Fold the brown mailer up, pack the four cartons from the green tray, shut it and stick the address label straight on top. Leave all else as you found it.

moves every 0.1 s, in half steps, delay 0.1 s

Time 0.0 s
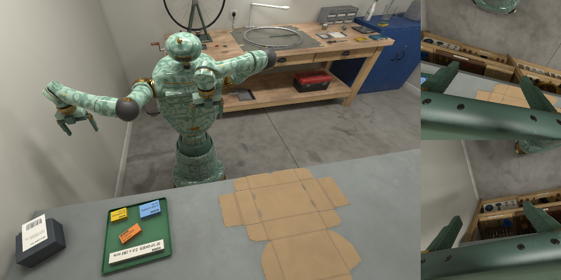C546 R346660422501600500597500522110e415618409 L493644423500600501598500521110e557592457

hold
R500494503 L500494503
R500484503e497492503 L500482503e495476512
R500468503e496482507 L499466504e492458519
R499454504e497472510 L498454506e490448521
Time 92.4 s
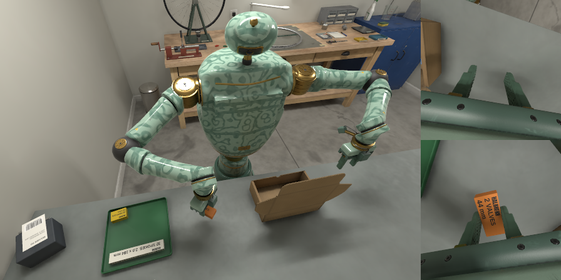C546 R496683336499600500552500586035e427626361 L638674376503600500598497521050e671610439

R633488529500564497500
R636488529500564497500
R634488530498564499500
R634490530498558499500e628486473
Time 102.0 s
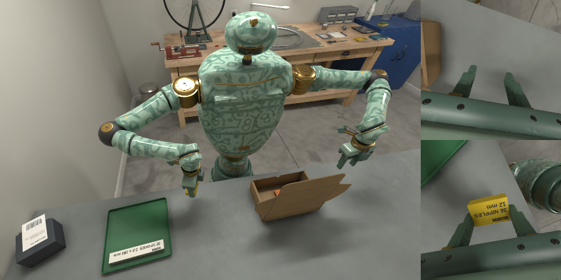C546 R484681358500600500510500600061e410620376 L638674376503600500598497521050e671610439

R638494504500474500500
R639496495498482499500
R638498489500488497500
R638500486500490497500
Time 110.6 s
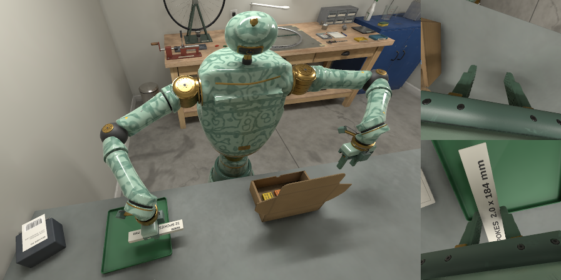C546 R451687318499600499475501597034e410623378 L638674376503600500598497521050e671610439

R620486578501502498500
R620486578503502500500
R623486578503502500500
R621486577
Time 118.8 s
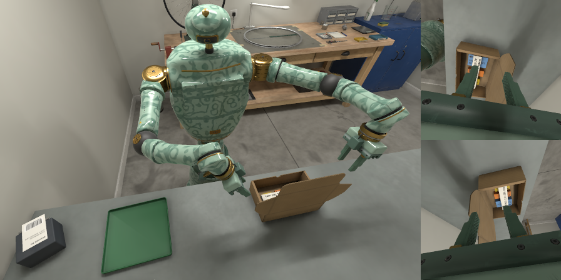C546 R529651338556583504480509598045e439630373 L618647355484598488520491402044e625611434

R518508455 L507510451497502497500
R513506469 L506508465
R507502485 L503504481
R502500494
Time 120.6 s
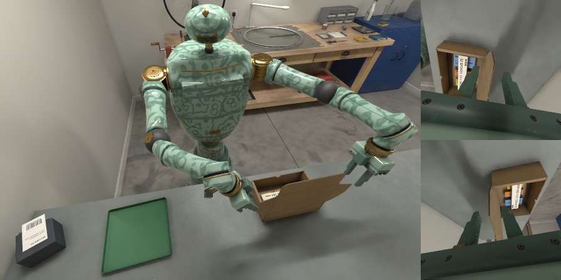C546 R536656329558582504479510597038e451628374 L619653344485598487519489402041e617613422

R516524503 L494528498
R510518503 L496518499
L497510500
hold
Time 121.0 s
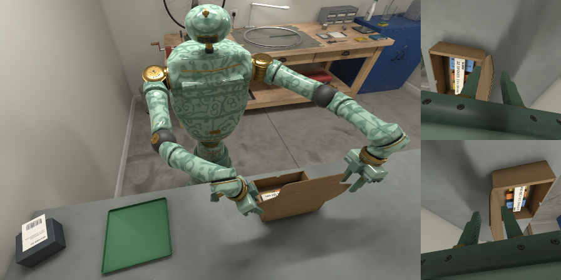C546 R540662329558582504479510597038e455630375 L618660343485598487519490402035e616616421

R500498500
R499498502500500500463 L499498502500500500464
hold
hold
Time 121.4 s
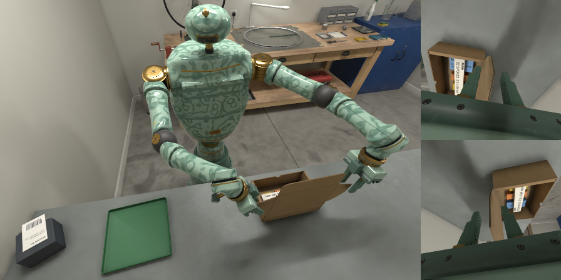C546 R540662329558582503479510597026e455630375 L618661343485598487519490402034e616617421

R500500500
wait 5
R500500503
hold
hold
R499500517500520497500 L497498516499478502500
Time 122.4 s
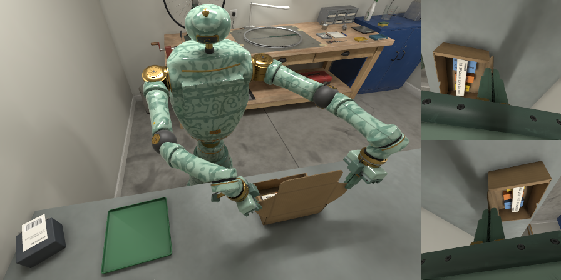C546 R540663329558582503480511597002e455630375 L618661343485598487519490402002e616617421

R497502531500540497500 L493498530497458503500e540500552
R498502543500554494500 L488500539498444506500
R502504544502562494500 L485500537499436507500
R506506539502566494500 L481502531499430507500
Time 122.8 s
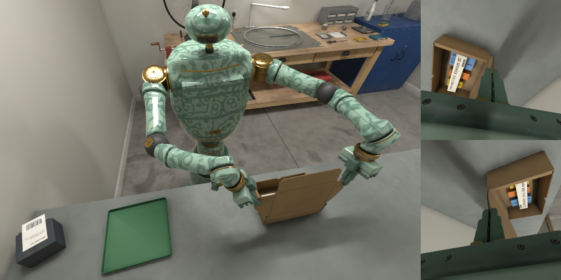C546 R540663334559580488505511599002e446636375 L617661348487597482543489410002e622617430

R510506537502568494500e501524511 L479502527499430507500
R514506536501570493500 L476502525496430507500
R518508534498570493500 L473502522495428506500
R522506529498570493500 L472502518494428508500
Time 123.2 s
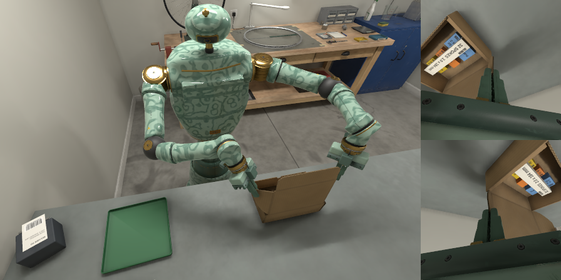C546 R541663341551577461553508584002e444641378 L613662354492596475581491443002e627616439

R525506526496568492500 L473502514495428509500
R526508525495566490500 L472502511492432509500
R525508524493564489500 L472504511491434508500
R524510521491560489500 L474506509488440508500
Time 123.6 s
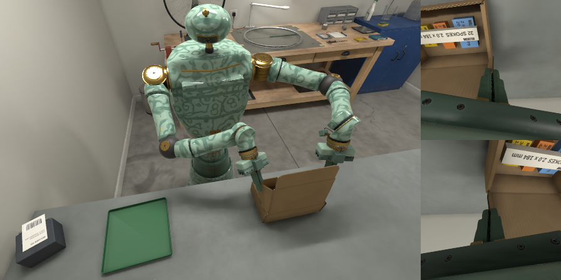C546 R546664346531572438588504548002e459646383 L607663357501595468599495491002e629616443

R520512520488552490500 L477506509485448508500
R513516519481536492500 L482510511479462503500
R504520520475520492500 L487516518474478499500
R496524520468510494500 L493520523470490495500
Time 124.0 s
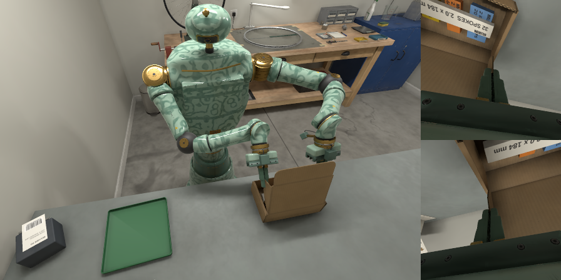C546 R550666350512564424599497513002e473650393 L602665359510590458596502528002e630617446

R495528522465504494500e487520510 L496524526468496491500
R493530520461500496500 L498528524467500490500
R491532516460498498500 L499530523468504488500
R490532515463494500500 L502532523470506485500
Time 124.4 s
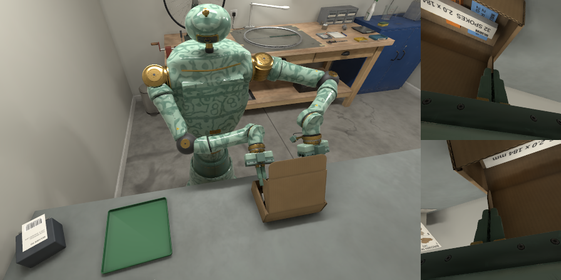C546 R550672355513544411599493511002e471655395 L600670363515576437595506530002e633620457

R488528511463490503500 L503530521473508482500
R486524507469488508500 L505526515479512482500
R486518504475488511500e483498489 L507518511487514481500
R490510502485492508500 L506510505495508485500
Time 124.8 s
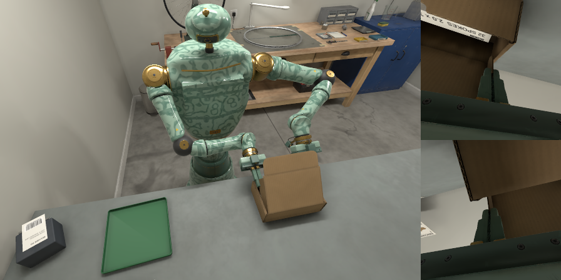C546 R548678357519521404598498519002e467658395 L601676367516559421598503522002e633622466

hold
hold
hold
L503500500501496498526
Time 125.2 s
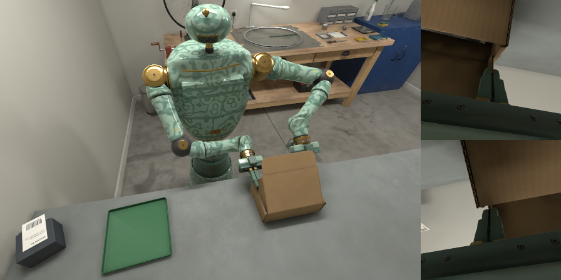C546 R548679357522516404597502523002e465657393 L601677368515555418599498517002e634622468

hold
R497502500
hold
L497488516
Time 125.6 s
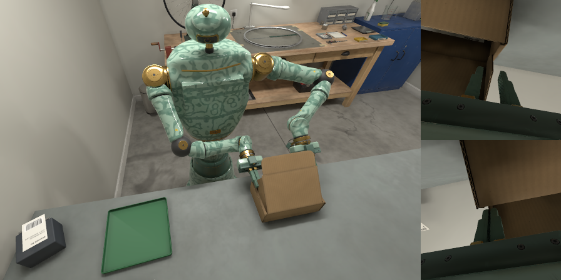C546 R547679357522516404597502523002e465657394 L601678368516556418598498518028e633623467

L491468542
L497456563
L511454570
L528468553508510491500
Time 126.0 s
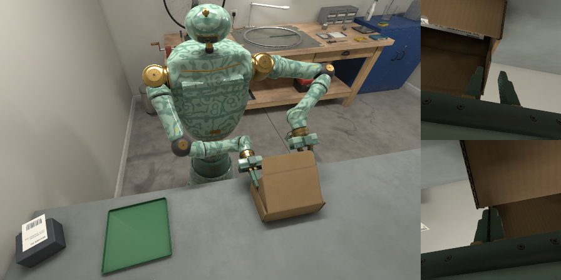C546 R547679358522516404597502523002e465657394 L601671377517556419598497518028e634618473

L541490519519524477500
L548504493527534465500
L547508485530538462500
L544502485531540463500
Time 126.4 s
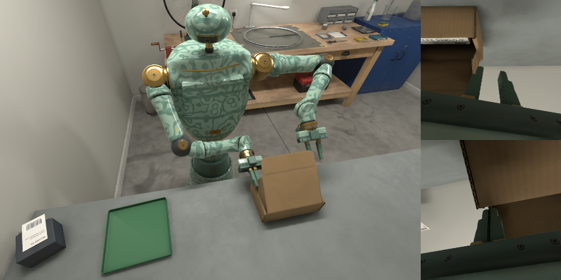C546 R547679358522516404597502523002e465657394 L609669381513564424598478499028e634610482

L537490481533540465500
L521470476534542469500
L504446467539542476500
L493430462542542478500
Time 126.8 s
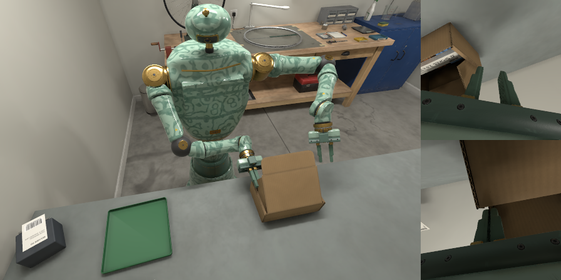C546 R547679358522516404597502523002e465657394 L616666376510577437585460464028e635611479

L486424461542544481500e496508402
L477424462541544482510e490496392
L464428462541544482500
L442444464539542486520
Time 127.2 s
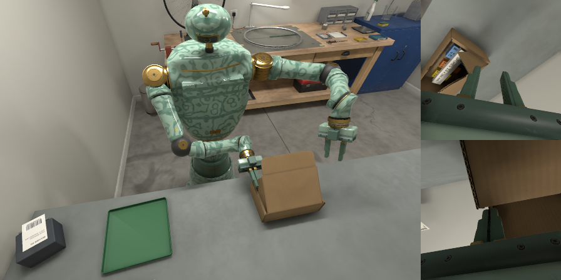C546 R547679358522515404597502523002e465657394 L613650368505591459562466430038e634612461

L418462467532536493500
L404476471528532498519
L400482473525530498500
L397484473525530498518
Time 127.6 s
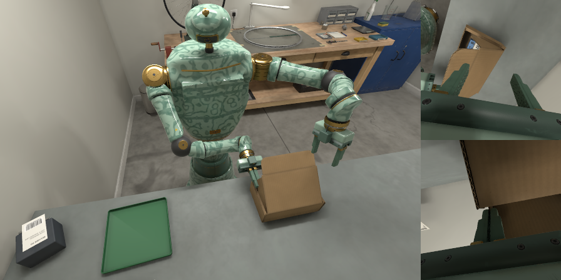C546 R547679358522515404597502523002e465657394 L596643361501598481539482410075e627609437

L397486473525530498500
L414508477523526498507
L441546486516518500500
L468558494508508499500
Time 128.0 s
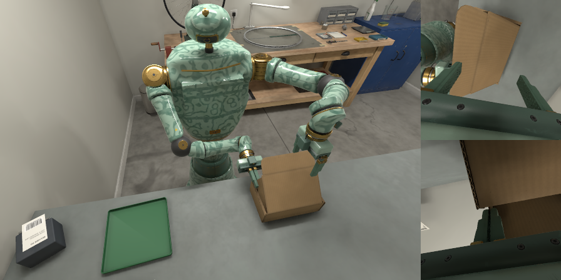C546 R547679358522515404597502523002e465657394 L577643356500600498520498402100e614604419

L488534498
hold
L500500500499500502500
hold
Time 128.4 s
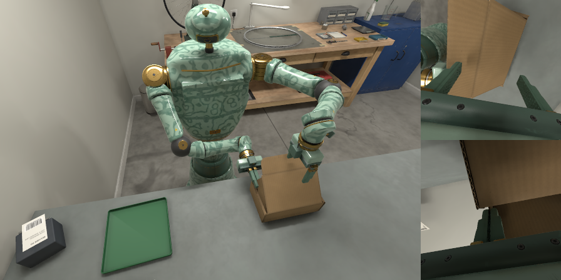C546 R547679358522515404597502523002e465657394 L574649356501600500518500402100e611607416

hold
L498510509
L496520517500498500500
L496530523
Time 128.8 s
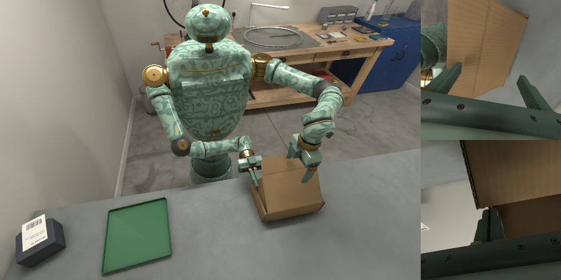C546 R547679358522515404597502523002e465657394 L574651357500600500518500402100e612608417

L496536523
L497542519
L498546512
L499548504503500500500
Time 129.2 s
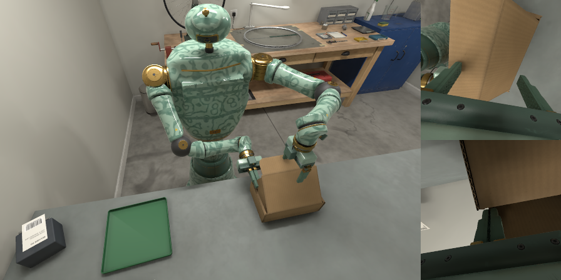C546 R547679358522515404597502523002e465657394 L573658361500600500519500402101e614612419

L501548498503500500500
L503546490507500501500
L506544484510500501500
L505542478512500502500
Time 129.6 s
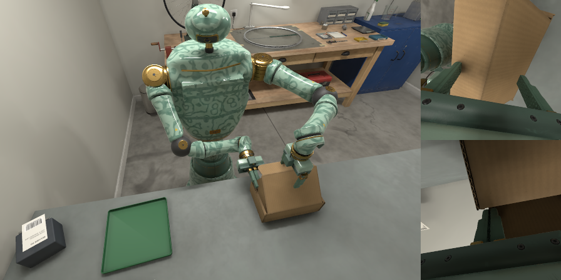C546 R547679357522515404597502523002e465657394 L573667361499600506519506402101e613617419

L507538477512500502492
L505530478512500502500
L505522485513500500491
L502518491510500501500
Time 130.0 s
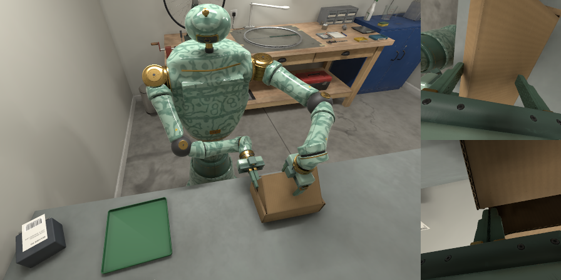C546 R547679357521515403598503522002e465657394 L574674356496599516519517403084e607620414

L502510494507500501500
L501506498504500501500
hold
hold
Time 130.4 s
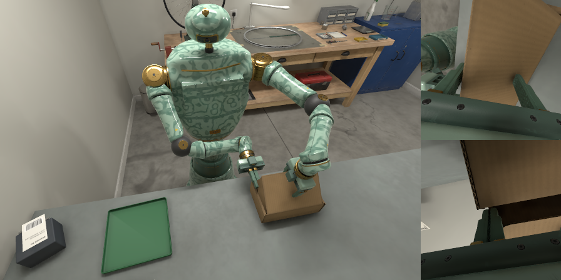C546 R547679357521515403598502522002e466657394 L574675355496598521519522404085e604620411

R500500503500498500520
hold
hold
hold
R496498507
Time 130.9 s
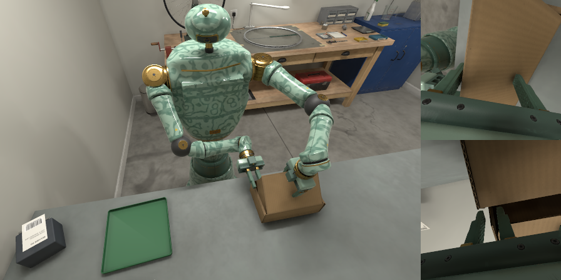C546 R547679358522515404597502523022e465657394 L574675356496598521519522404085e604620411

R475492545
R446488575e452542519
R408490553500500503500e418536504 L500504500
R377494508499502507500e388514483
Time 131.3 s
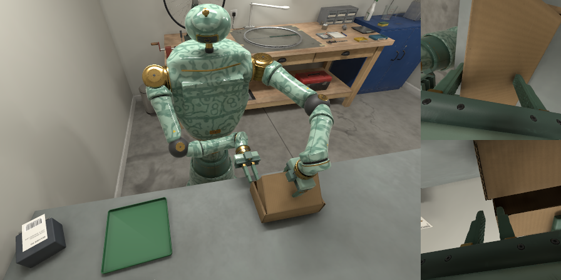C546 R542678366522516404597502523022e460662396 L574675356496598521519522404085e604620411

R361496481499502517500e375496475
R358496479498502527500e375482477 L500506500498500499500
R358496482498502533500e375472483 L500514500490502497500
R358496482499502536500e376462489 L500522500480502496500
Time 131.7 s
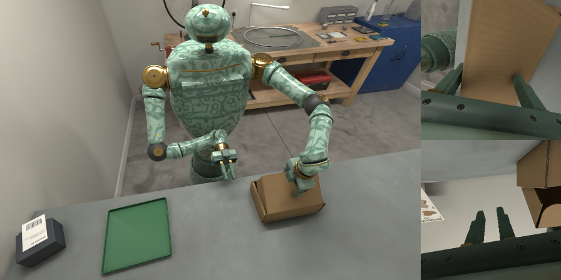C546 R515677365521518404596513523022e435662391 L574675356496598521518521404085e604620411

R357496480499504536500e378452496 L500526503474502496500
R357494480499504536503e379438500 L500528506473500495497
R355494482499504536500e381426507 L499528507473500495500
R355494482499502536500e385418518 L499528507475500495500
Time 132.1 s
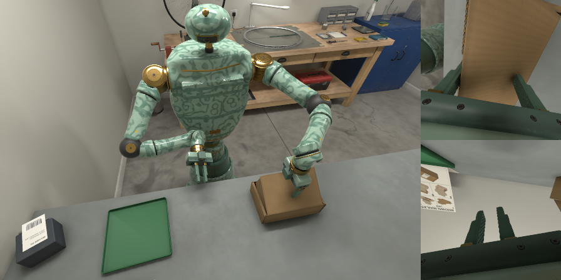C546 R485676361515521404590537523025e409651390 L574679356500600503518503402083e610625417

R355494482499502536500e390410527 L499526510483500496500
R355494482500504537500 L500522513493500499506
R355494482500504537500e392420574 L497516519506500502500
R355494485500502534500e393430604 L496508523516500503513
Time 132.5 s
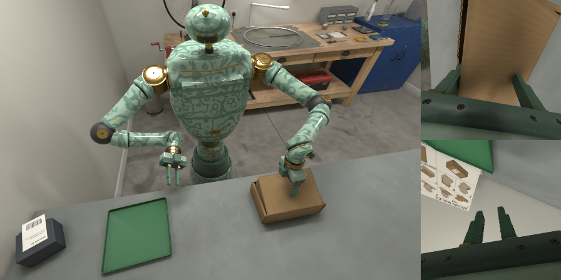C546 R456675358509524403578559522025e386633395 L574683357502599487518487402089e614629423

R354496486500502534500e406438620 L496508523523500504500
R354494486500502537503 L497508519523500504500
R357492486500500537500 L498508512520500504500
R357492486500500534500 L499510510519500503500
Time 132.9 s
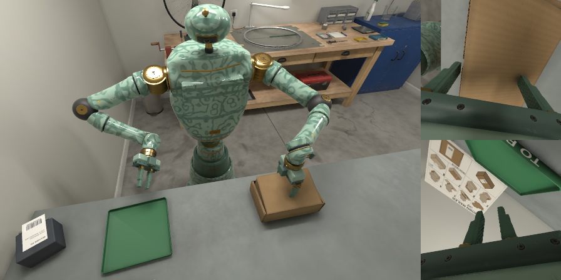C546 R426675354501524403560577520028e367619418 L573683361500600498518498402102e614628422

R359494487500500534500 L499510507514500502500
R359494487500502534500 L500510506512500502500
R360492489500502534500 L500510506510500501500
R360490486500502534500 L500510506510500501500
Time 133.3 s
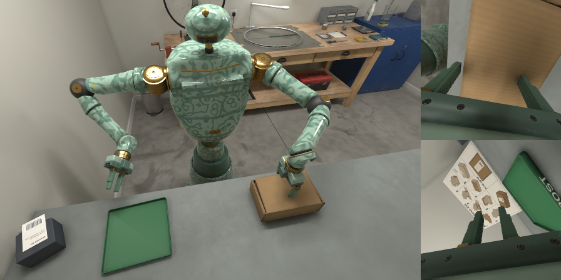C546 R396674350495523403539590520028e361609438 L573684362499600506518506402102e612627420

R360492486499500536500 L499510504
R359492487499500536500e499492523 L500508503
R359492487501502535500 L500510503
R364490487500502534500
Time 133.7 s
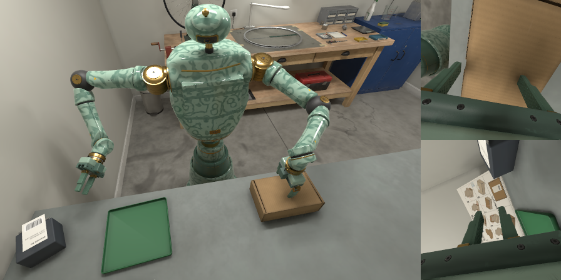C546 R367672347490520403515597518028e360605446 L573685362498600509518509402102e611628419

R381492488501502530500
R404492489501502524503 L500506503503500500503
R428494492500502518500
R448496493498502514500 L500506503
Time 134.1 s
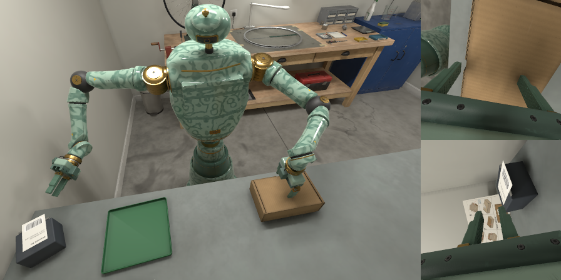C546 R341671344485518403493598519028e360606444 L573686362499600509518509402105e611628419

R473498495
hold
R500498500500500500500
hold
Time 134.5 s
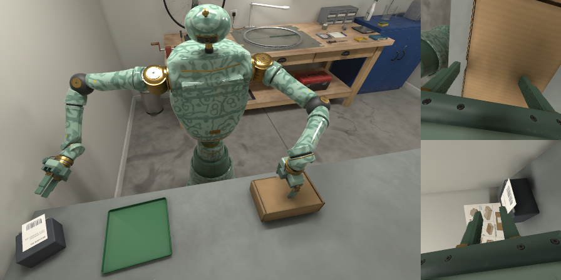C546 R334671343483516403487597518031e360607441 L573686362499600509518509402105e611628419

hold
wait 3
R501500498
hold
hold
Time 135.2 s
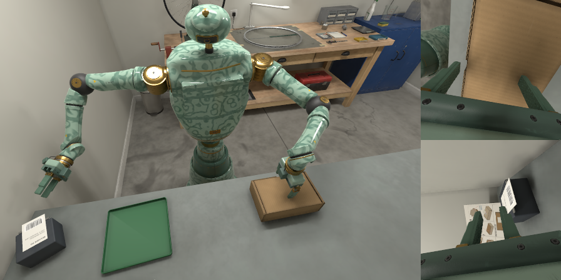C546 R334671343483516403487597518031e360607441 L573686362499600509518509402105e611628419

hold
R501518490 L500492503
R497538479 L500480503
R496548473 L500470500
R495548475 L500468500
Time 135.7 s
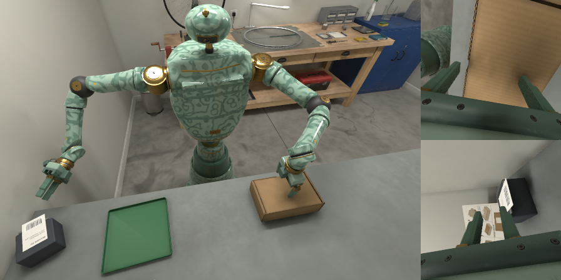C546 R334675341483516403487597518031e361609437 L573684362499600509518509402105e611627419

R496542471 L502472501502500501500
R494534464 L502476501
R496524462 L500482500
R494514466 L500486500
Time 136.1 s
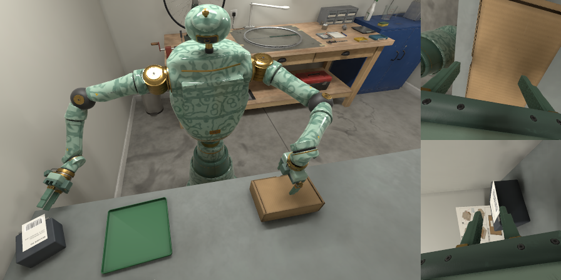C546 R333684334483516403487598518031e364617426 L573678362498599510518510402105e612623419

R494504474
R496502480
R499500489
hold
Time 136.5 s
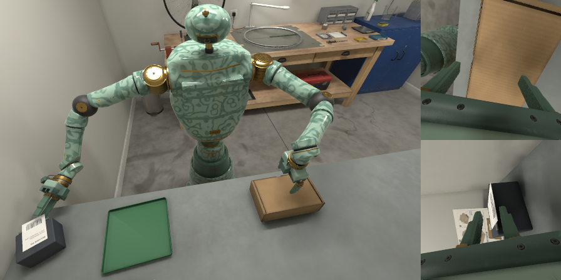C546 R332686328483516403487597518031e366621420 L573677362498599510518511402105e612622418

hold
R499500502499500502469
hold
R502500501500500500500
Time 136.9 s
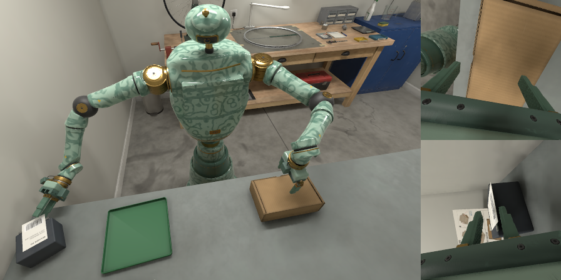C546 R332686328483516403487597518017e367621420 L573677362498599510518511402105e612622418

hold
hold
hold
hold
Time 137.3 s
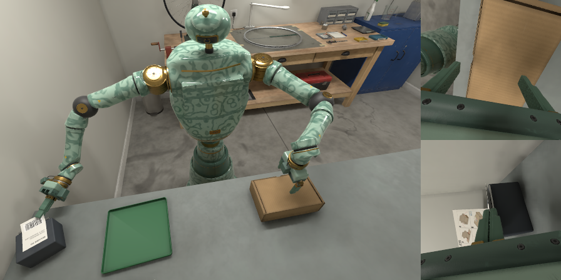C546 R332686328483516403487597518000e366621420 L573677362498599511518511402105e612622418

R502486501
R503468503 L500494500500500500494
R509430511 L500466497498496499500
R527402521 L499442492496492499484
